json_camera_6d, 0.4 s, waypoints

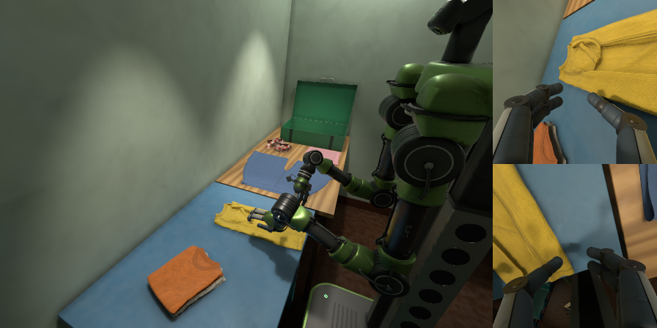R 249 196 1086, -3 89 45, 68 -32 67, 35, tips 0 -27 145, 12 26 146, -12 26 146. L 39 237 935, -60 20 78, 64 70 31, 36, tips 0 27 146, 12 -26 146, -12 -25 147. Base. Camera 742, 2 -89 -46
{"right": {"position": [0.249, 0.196, 1.086], "rotation": [-0.737, -0.321, 0.595, 0.675, -0.316, 0.666], "gripper": 0.035, "thumb": [0.000, -0.027, 0.145], "index": [0.012, 0.026, 0.146], "middle": [-0.012, 0.026, 0.146]}, "left": {"position": [0.039, 0.237, 0.935], "rotation": [0.482, -0.684, 0.547, 0.640, 0.702, 0.313], "gripper": 0.036, "thumb": [0.000, 0.027, 0.146], "index": [0.012, -0.026, 0.146], "middle": [-0.012, -0.025, 0.147]}, "base": [0.000, 0.000, 0.000]}

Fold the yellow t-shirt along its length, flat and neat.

{"right": {"position": [0.264, 0.198, 1.083], "rotation": [-0.672, -0.349, 0.654, 0.740, -0.286, 0.609], "gripper": 0.036, "thumb": [0.000, -0.028, 0.146], "index": [0.012, 0.026, 0.146], "middle": [-0.012, 0.026, 0.146]}, "left": {"position": [0.067, 0.235, 0.931], "rotation": [0.862, -0.290, 0.416, 0.272, 0.957, 0.103], "gripper": 0.036, "thumb": [0.000, 0.027, 0.146], "index": [0.012, -0.026, 0.147], "middle": [-0.012, -0.025, 0.147]}, "base": [0.000, 0.000, 0.000]}
